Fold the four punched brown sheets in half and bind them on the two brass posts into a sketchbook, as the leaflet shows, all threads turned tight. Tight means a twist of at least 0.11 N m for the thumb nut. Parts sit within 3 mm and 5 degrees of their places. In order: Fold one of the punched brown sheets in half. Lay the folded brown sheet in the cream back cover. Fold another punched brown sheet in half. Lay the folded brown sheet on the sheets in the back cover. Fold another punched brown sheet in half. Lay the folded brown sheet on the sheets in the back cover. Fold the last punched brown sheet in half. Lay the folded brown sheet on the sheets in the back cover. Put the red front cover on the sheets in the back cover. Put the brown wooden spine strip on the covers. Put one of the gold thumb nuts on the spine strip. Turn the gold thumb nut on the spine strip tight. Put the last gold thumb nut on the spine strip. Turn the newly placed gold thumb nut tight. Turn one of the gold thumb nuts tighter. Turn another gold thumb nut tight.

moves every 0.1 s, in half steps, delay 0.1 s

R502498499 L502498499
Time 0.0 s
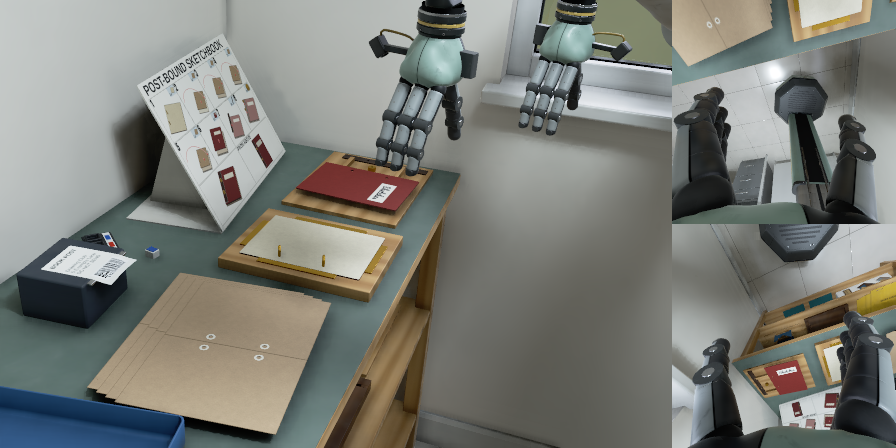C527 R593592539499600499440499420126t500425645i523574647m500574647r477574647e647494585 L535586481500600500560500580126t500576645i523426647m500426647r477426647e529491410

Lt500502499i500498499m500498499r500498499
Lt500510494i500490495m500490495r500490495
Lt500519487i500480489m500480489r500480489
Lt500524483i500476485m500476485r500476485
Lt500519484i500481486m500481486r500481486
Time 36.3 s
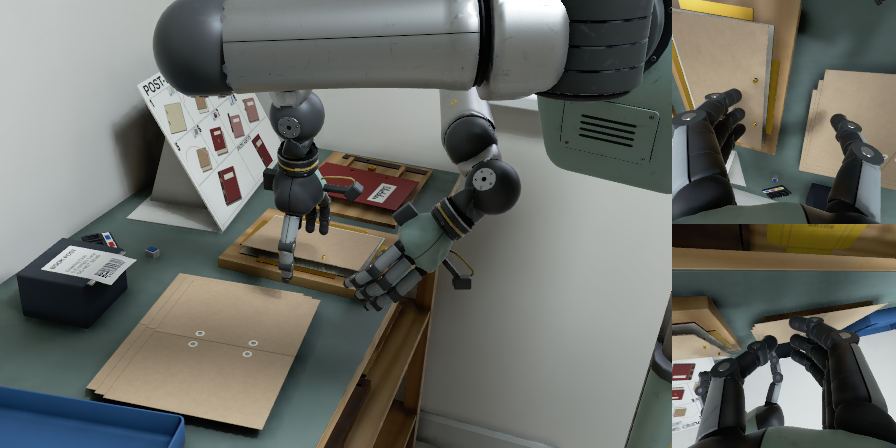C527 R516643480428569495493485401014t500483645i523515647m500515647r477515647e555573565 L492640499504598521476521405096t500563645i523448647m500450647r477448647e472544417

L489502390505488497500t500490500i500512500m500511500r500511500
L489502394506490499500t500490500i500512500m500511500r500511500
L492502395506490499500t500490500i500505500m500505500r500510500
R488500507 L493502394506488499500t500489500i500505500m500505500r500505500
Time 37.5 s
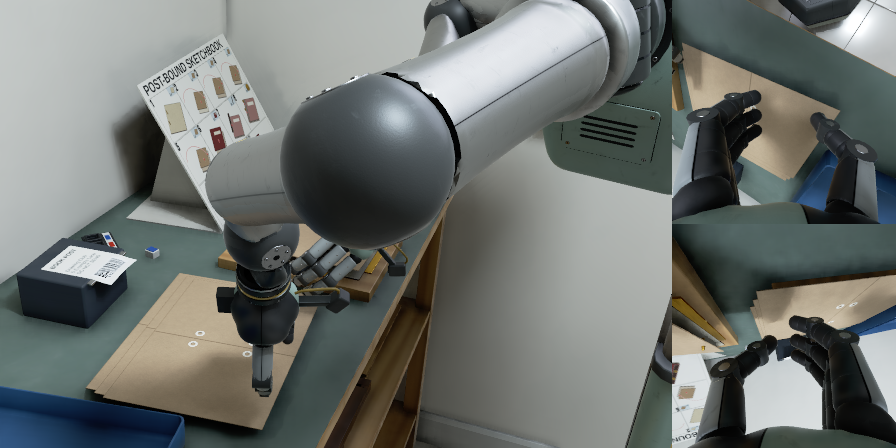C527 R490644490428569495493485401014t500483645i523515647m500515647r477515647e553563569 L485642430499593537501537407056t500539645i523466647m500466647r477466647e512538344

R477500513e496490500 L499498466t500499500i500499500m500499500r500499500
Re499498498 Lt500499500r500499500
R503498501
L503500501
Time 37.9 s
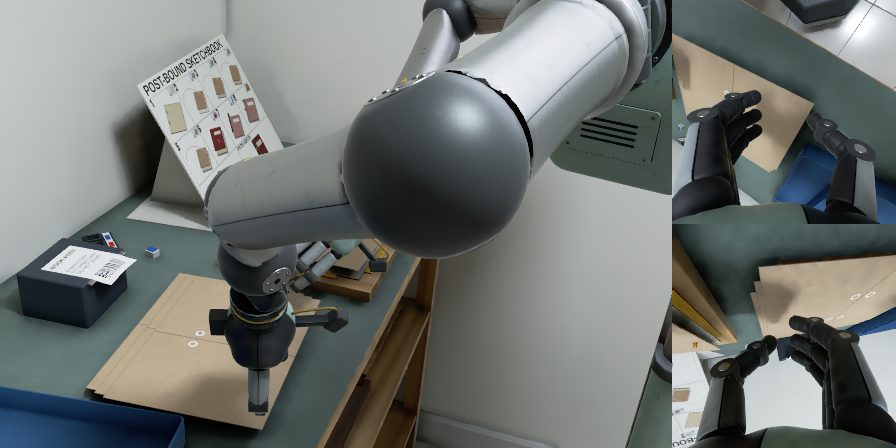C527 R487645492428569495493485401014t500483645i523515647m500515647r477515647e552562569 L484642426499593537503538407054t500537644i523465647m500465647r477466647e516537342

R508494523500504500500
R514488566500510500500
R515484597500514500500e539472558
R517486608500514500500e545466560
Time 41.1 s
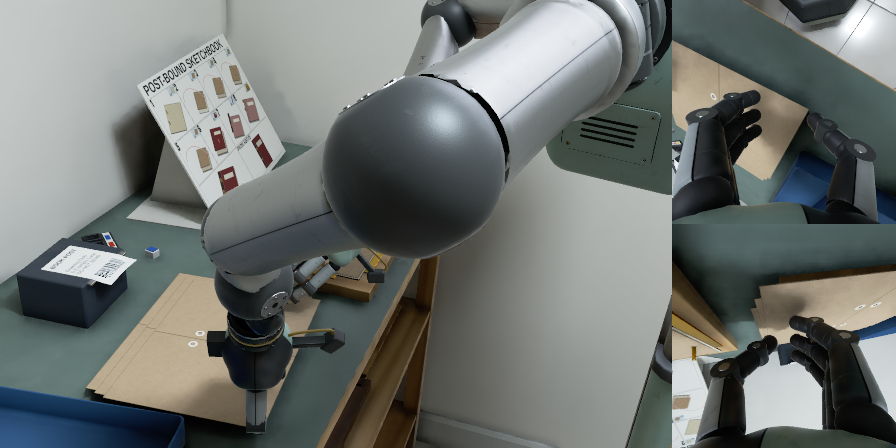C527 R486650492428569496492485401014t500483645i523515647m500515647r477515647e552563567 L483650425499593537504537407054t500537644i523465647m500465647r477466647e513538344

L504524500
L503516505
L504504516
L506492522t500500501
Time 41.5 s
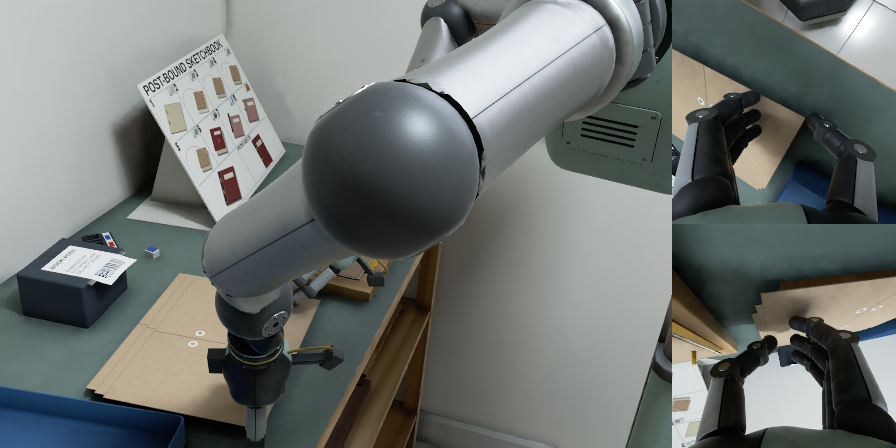C527 R486651492428569495492485401014t500483645i523515646m500515647r477515647e551564567 L484655426499593537504537407054t500536644i523465647m500465647r477466647e510540346

L504480519
Ri500501501 L502460515
L501442518
L496428530500502500500
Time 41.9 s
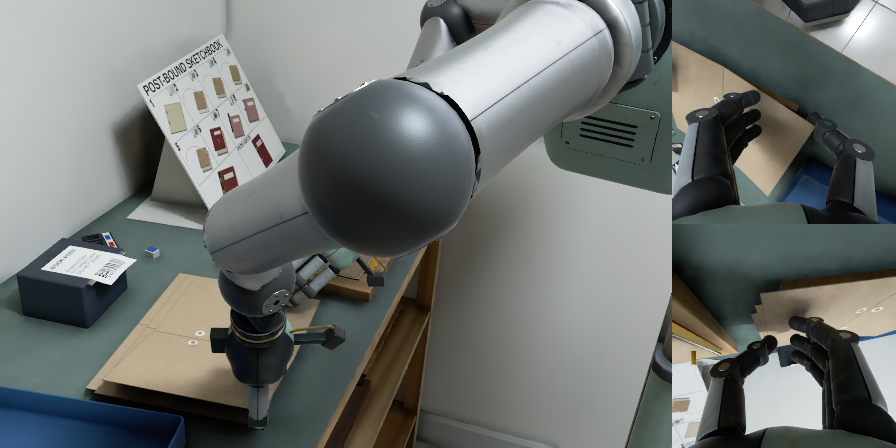C527 R486651492428569495492485401014t500483645i523514646m500515647r477515647e551564567 L484647430499593537504537407054t500537645i523465647m500465647r477466647e511539345

Ri500502501 L489418543500506500500
L481418556500510500500
L476424568500510500500
L474436576500510500500e436496550
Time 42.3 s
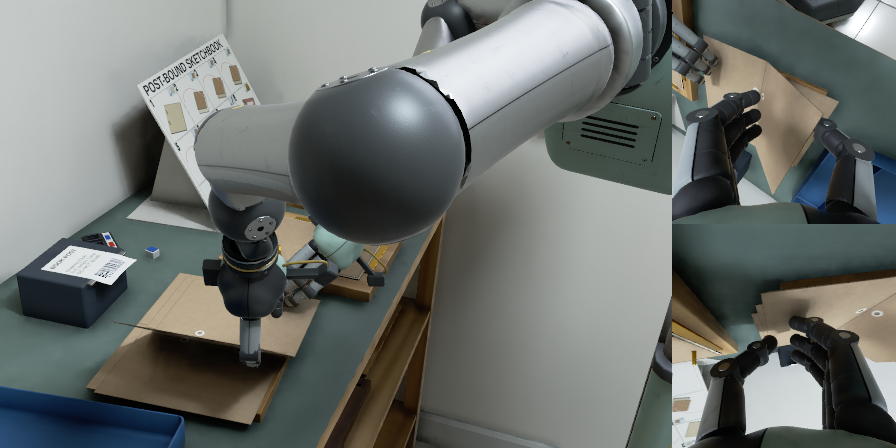C527 R486651492428569495492485401014t500483645i523515647m500515647r477515647e552564567 L480630441501593538498538407054t500537645i523465647m500465647r477466647e505538349

L473444584500512500500e427490562
R503502501 L474456588500512500500e425488572
Ri500502501 L477468593500512500500
L481482598500514500500
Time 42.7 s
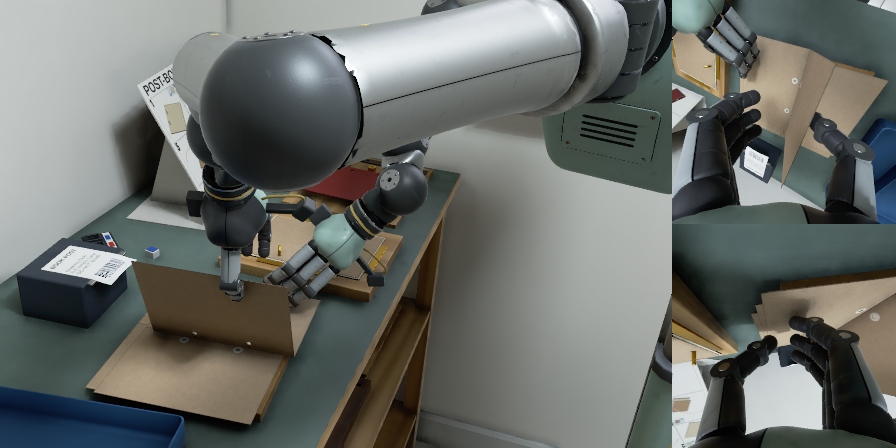C527 R486651492428569495492485401014t500483645i523515646m500515647r477515647e551564567 L474621460504593537490537408054t500537645i523465647m500465647r477466647e490536364

L483494601500514500500
L485510600500512500500
L488524598500512500500
R504496503 L494532579501508502500
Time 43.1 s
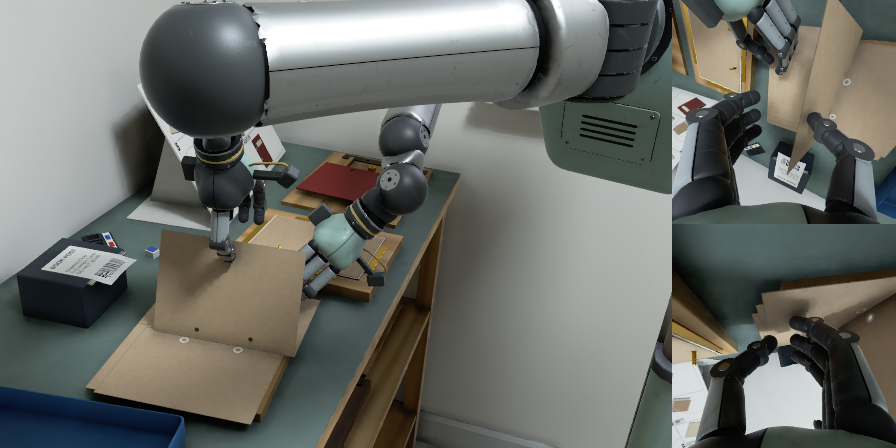C527 R486651492428569495492485401014t500483645i523515647m500515647r477515647e551564567 L470623482509593536481537409054t500537645i523465647m500465647r477466647e478537385

R505486504 L502530552499504503500e479508560
R515478515e506484519 L507524526497500502500
R532476533i500499499e513468536 L507514512
R542480547 L508518509498500501500
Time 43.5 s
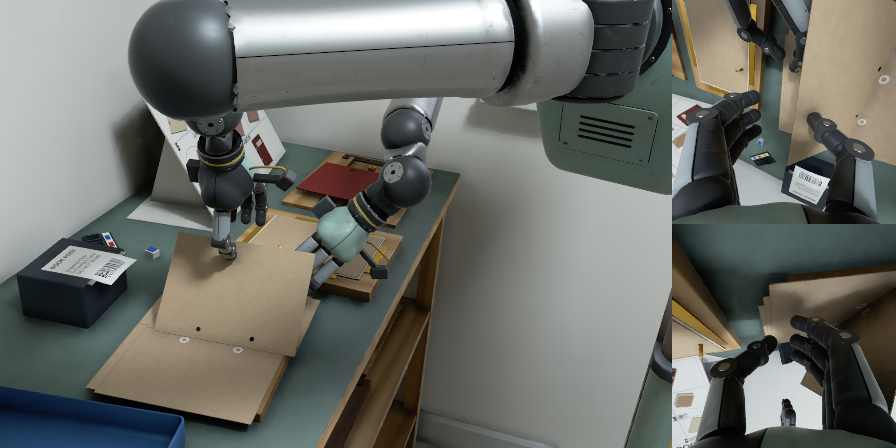C527 R490647495428569495492485401014t500483645i523516647m500515647r477515647e553560571 L470628490508593535479536409054t500537645i523465647m500465647r477466647e475538395

R544482551 L508530518497500502500
R536486540 L508540527495500503500
R517494518 L507542528495500503500
R505498504 L506544524494500501500
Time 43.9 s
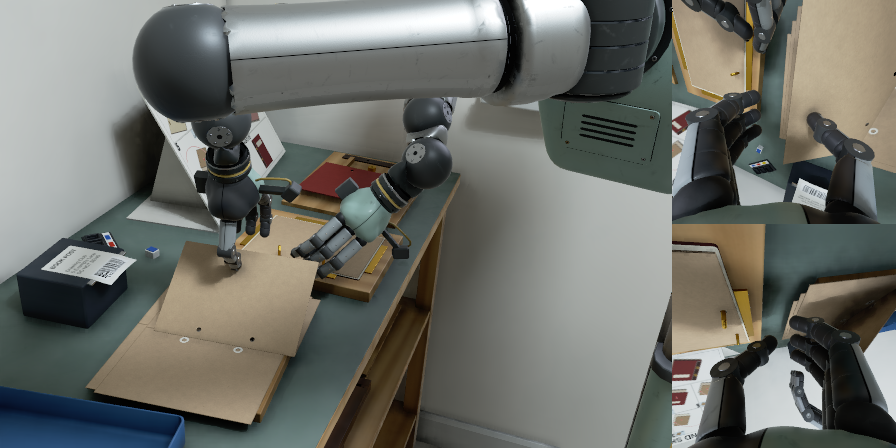C527 R497645504428569495492485401014t500483645i523515646m500515647r477515647e558555578 L471637495507595531479532408054t500537645i523465647m500465647r477466647e473542403

L507546521492500502500
L508546518493500504500
L509548516495500503500
R499500487 L506538510497500502500
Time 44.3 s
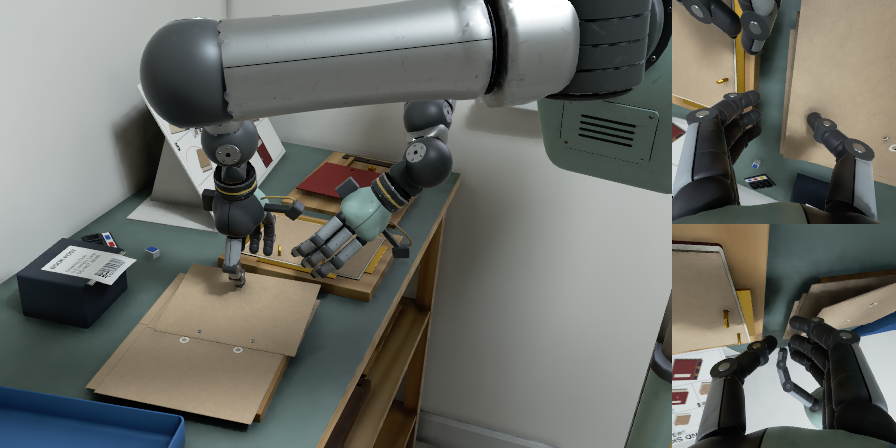C527 R496645503428569496492485401014t500483645i523515646m500515647r477515647e558555578 L472647499506596526478527406054t500537645i523465647m500465647r477466647e472548412

R493502463
R491504450
R491508448e479530462 L501498497500500500500
R494512460 L500492488498500501500
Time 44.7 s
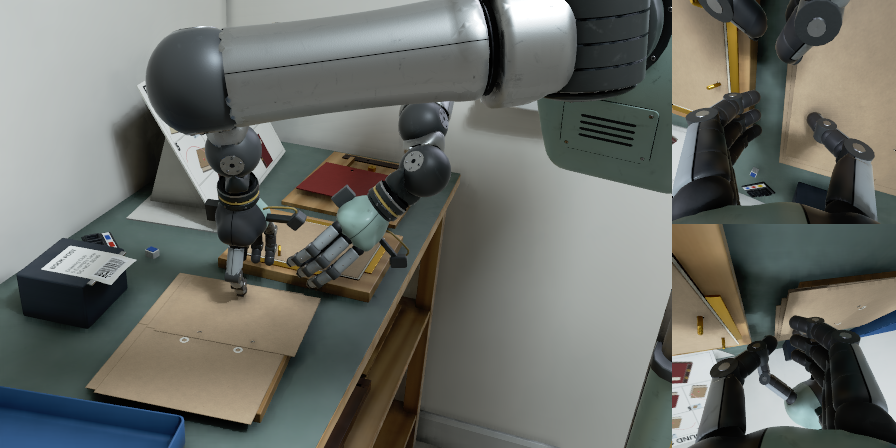C527 R494646494428569495492485401014t500483645i523515646m500515647r477515647e554562572 L472650499506597525478526406054t500537645i523465647m500465647r477466647e472549413

R497518479 L500482470497500502500
R501516493 L494480448e501478456
R503508498 L489490423
L485498408499500498500
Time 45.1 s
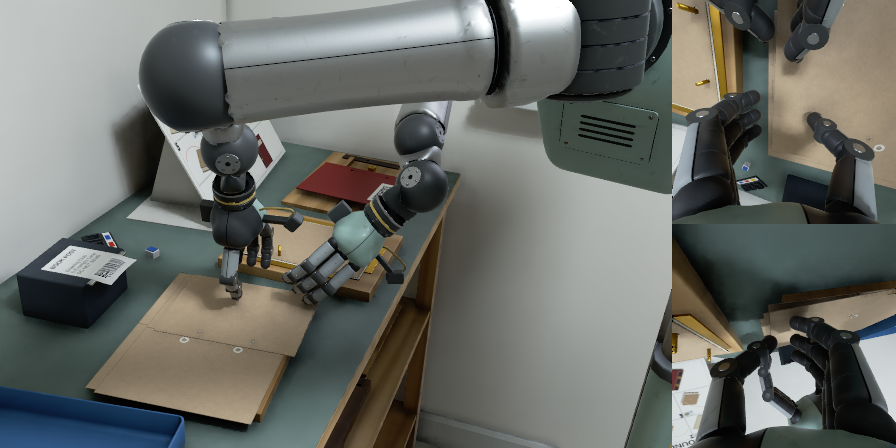C527 R494649491428569496492485401014t500483645i523515646m500515647r477515647e553564569 L471647489505597524478524406054t500536645i523465647m500465647r477466647e473546404

R502498499 L486502405
L487508423
L493516456
L500522484
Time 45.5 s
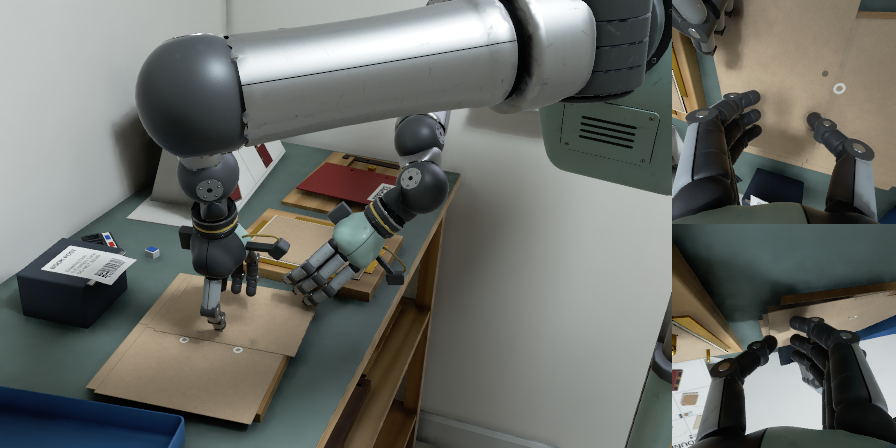C527 R494649491428569496492485401014t500483645i523515646m500515647r477515647e553564569 L468649472506597524478525406054t500536645i523465647m500465647r477466647e477545390

L501524497
L501520502
hold
Lt500502501
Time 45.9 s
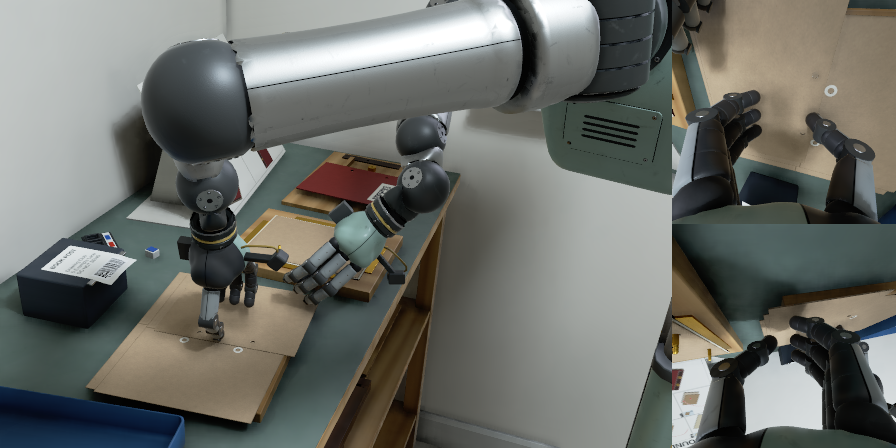C527 R494649491428569496492485401014t500483645i523515646m500515647r477515647e553564569 L467651471505597522478523405052t500534644i523465647m500465647r477466647e476546391

Lt500503501
hold
Lt500504502
Lt500505502
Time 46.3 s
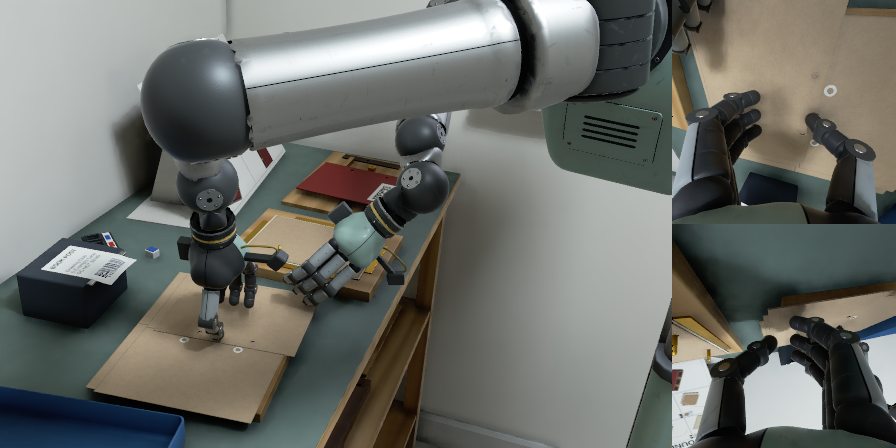C527 R494649491428569496492485401014t500483645i523515646m500515647r477515647e553564569 L467651472505597522478522405052t500534644i523465647m500465647r477466647e476546391

hold
R501500502 Lt500505503
Lt500506503
L504516503
hold
L504514503t500507502i500499500m500499500r500498500
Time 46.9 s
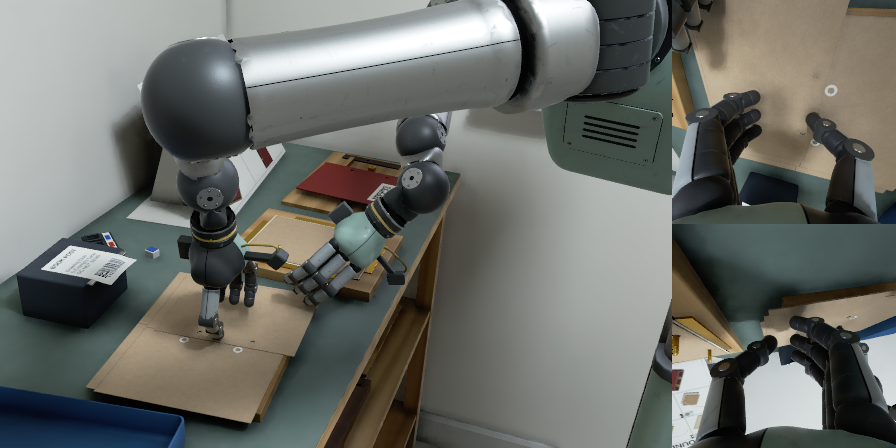C527 R494649491428569496492485401014t500483645i523515646m500515647r477515647e553564569 L467651472505598522478522405053t500535645i523465647m500465647r477466647e476546392

L504504507t500512502i500495500m500495500r500495500
L506490510t500517501i500492500m500492500r500492500
R501498502 L506482510t500520500i500490500m500489500r500489500e499486498
L506476510t500520498i500489500m500489500r500488500e498486501
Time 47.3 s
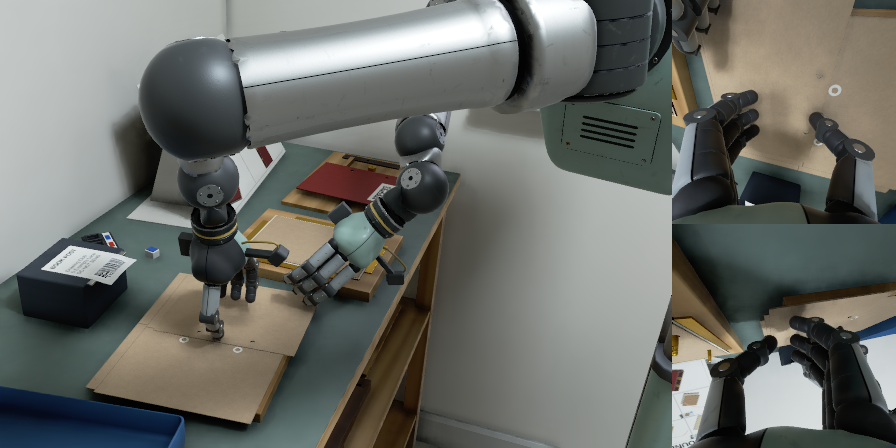C527 R493650492428569496492485401014t500483645i523515646m500515647r477515647e553564569 L468650473506597522478523405069t500546646i523460647m500460647r477460647e476545392

L506480510499500503500t500509498i500488500m500488500r500488500
L507492508496500505500t500505499i500488500m500489500r500489500
L505498509496500505500t500506500i500488500m500489500r500489500
L505500509494500506500t500508500i500489500m500489500r500489500
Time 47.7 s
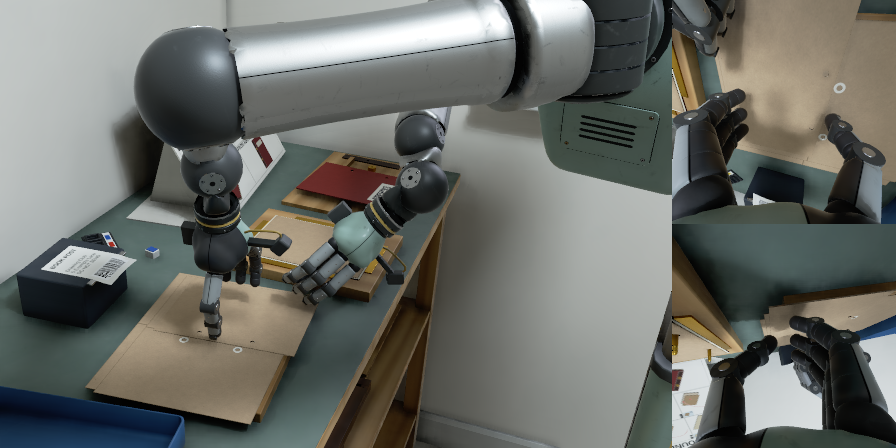C527 R494649491428569496492485401014t500483645i523515646m500515647r477515647e553563569 L468647475504598521478522405095t500559645i523445647m500446647r477446647e475544394

L504500507494500506500t500510500i500489500m500488500r500489500
L504500507494500506500t500508500i500491500m500491500r500490500
L504500507494500506500t500509500i500489499m500489499r500489499
R504498500 L507500508494500506500t500510498i500489497m500489497r500489497
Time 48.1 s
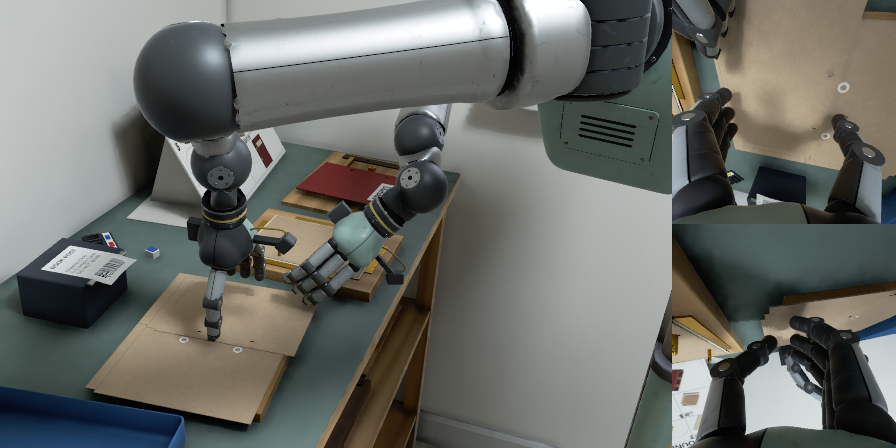C527 R494649491428569496492485401014t500483645i523515646m500515647r477515647e553563569 L468648476500599517477516404119t500569645i523432647m500432647r477431647e474544398

R516494496 L507502508494500506500t500512496i500489495m500488495r500489495
R525490495 L504502507494500506500t500512495i500489494m500489494r500489494
R519492496 L504504507494500506500t500513493i500488493m500488493r500488493
R509496500 L504506507494500506500t500512492i500490493m500490493r500490493
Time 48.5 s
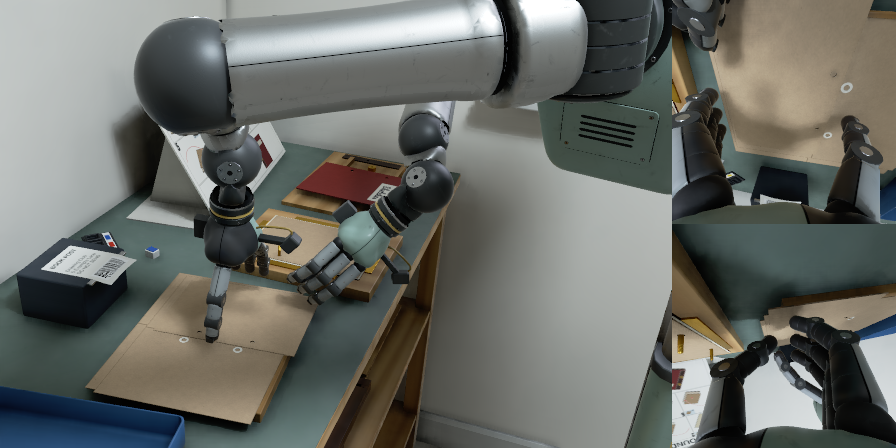C527 R497648491428569495492485401014t500483645i523515646m500515647r477515647e553564569 L469648478496599513477511403126t500582641i523418642m500418642r477418642e473544403

L506510506496500505500
L505512509496500505500
L506514510494500506500
L507514512494500506500
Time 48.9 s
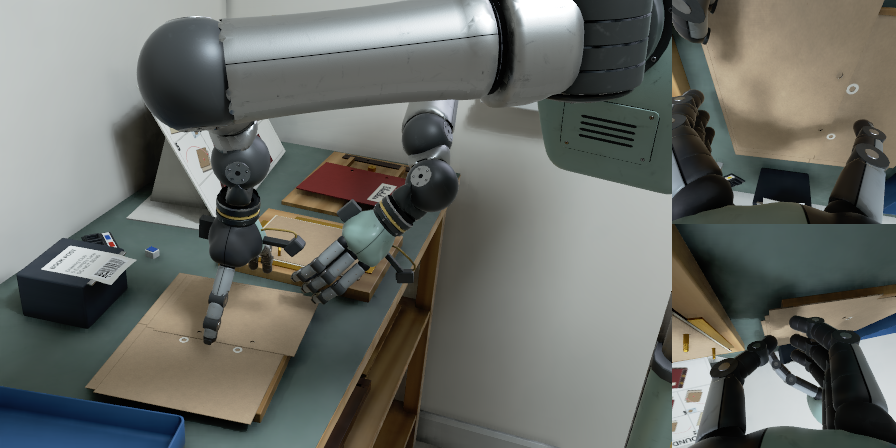C527 R497648491428569496492485401014t500483645i523515646m500515647r477515647e553564569 L469651479493599509476507403126t500591635i523410636m500410636r477410636e472546408

L505508509
hold
R502498499
hold
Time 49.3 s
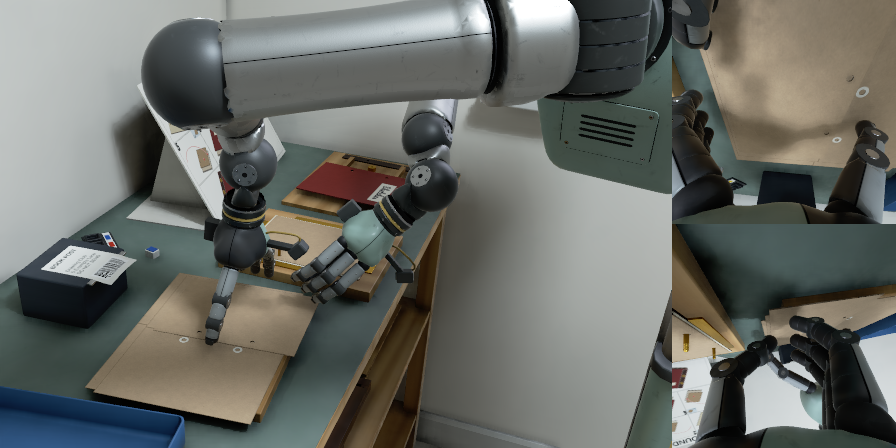C527 R497648491428569496492485401014t500483645i523515646m500515647r477515647e553564569 L470653481491599507476504403126t500592634i523410636m500410636r477410636e472547411

hold
hold
L502500503
hold
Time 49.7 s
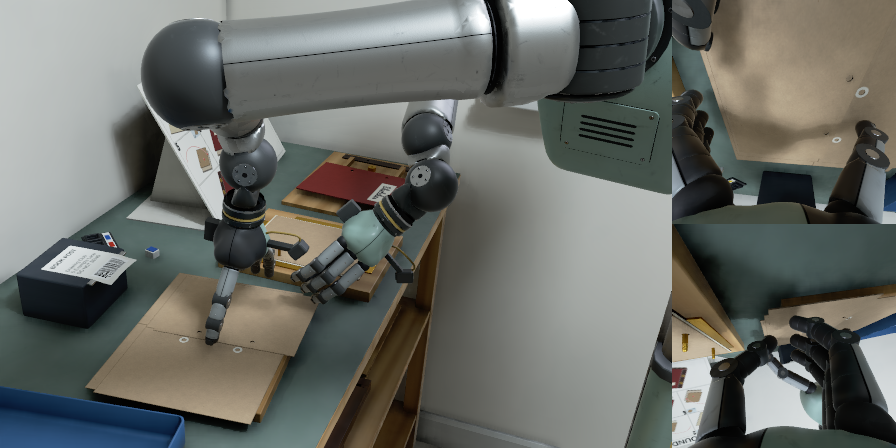C527 R497648491428569496492485401014t500483645i523515646m500515647r477515647e553564569 L470653481491599507476505403126t500592634i523410636m500410636r477410636e472547411

hold
hold
R503502501 L503500501
R501506502 L503504501
R501506502 L502506499498500501500
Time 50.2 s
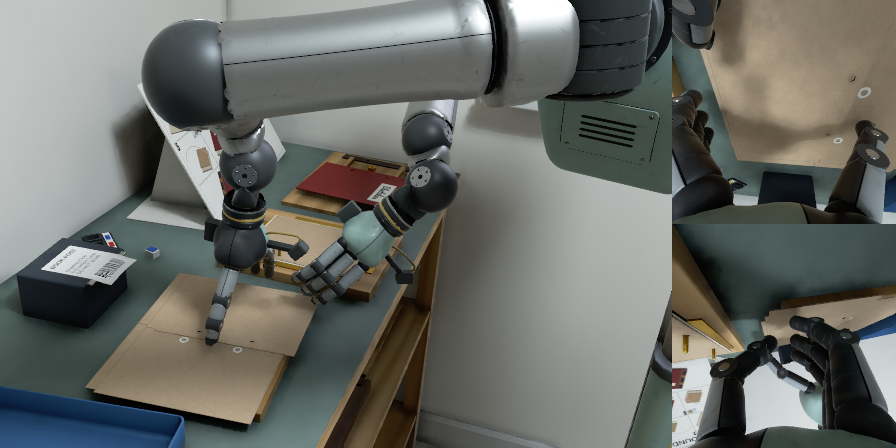C527 R497649491428569496492485401014t500483645i523515646m500515647r477515647e553564569 L470654481491599507476505403126t500592634i523410636m500410636r477410636e472547411

R501506502 L502506499
R501506502 L502506499
R503506501 L502506499
R503504501 L502504499
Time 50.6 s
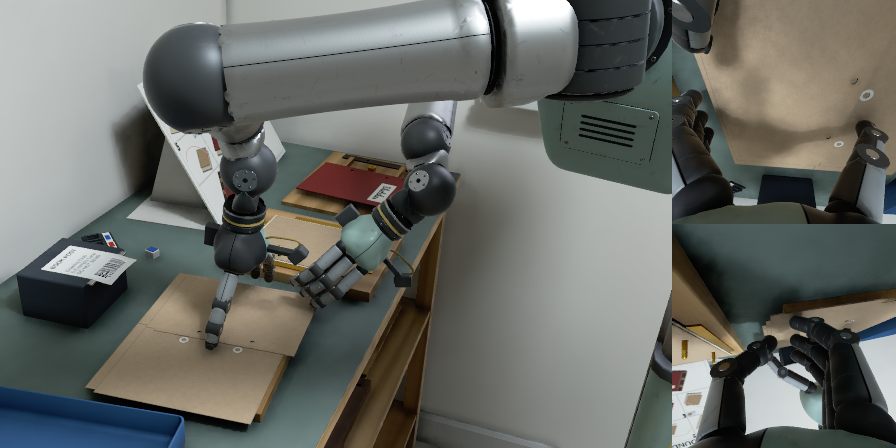C527 R497650491428569496492485401014t500483645i523515646m500515647r477515647e553564568 L470655481490599506476504403126t500592634i523410636m500410636r477410636e472548412

R503502501 L502504499
R503502501
hold
L503500501501500502500
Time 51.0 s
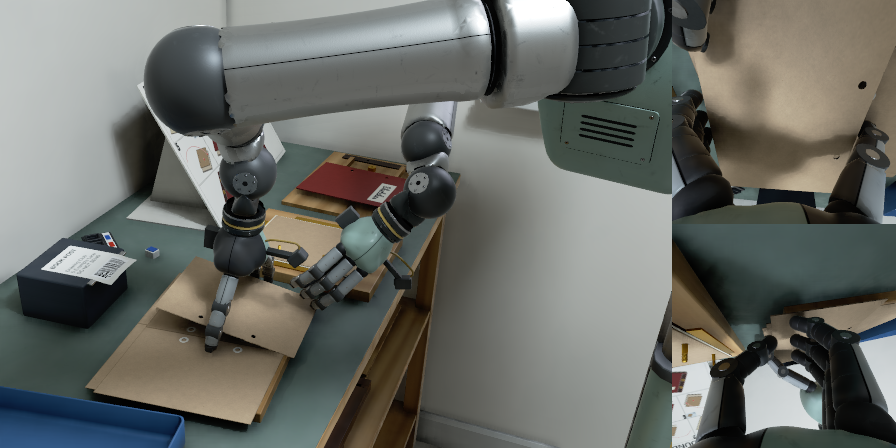C527 R497651491428569496492485401014t500483645i523515646m500515647r477515647e552564568 L469656481490599506476504403126t500592634i523410636m500410636r477410636e472548412

hold
Ri500500501
Lt500498502m500501501r500500501
L503494501500500500500t500495504i500503503m500504503r500504503
L503490501498500501500t500491507i500507506m500508506r500508506
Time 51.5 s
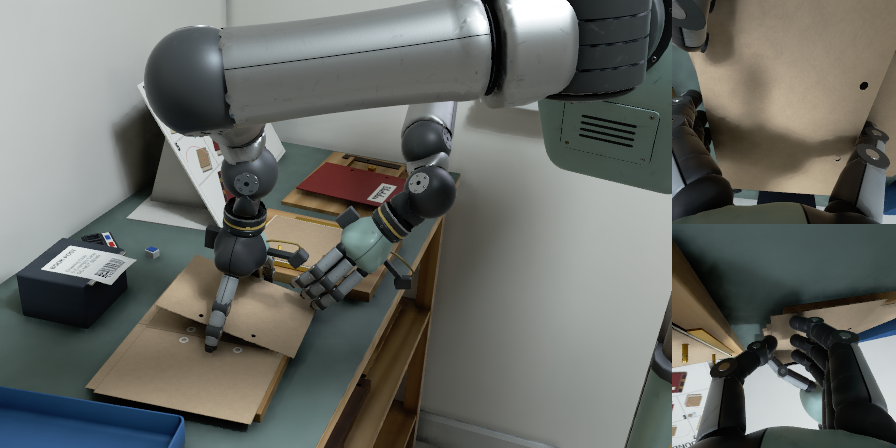C527 R497651491428569495492485401014t500483645i523515647m500515647r477515647e552564568 L470656481490599506476503403126t500591635i523410636m500411637r477410637e472548412

L503488501t500499501i500510507m500510507r500510507
L503488501498500501500t500497501m500507505
L502490499t500494503i500499499m500498498r500499499
Lt500491505i500498498
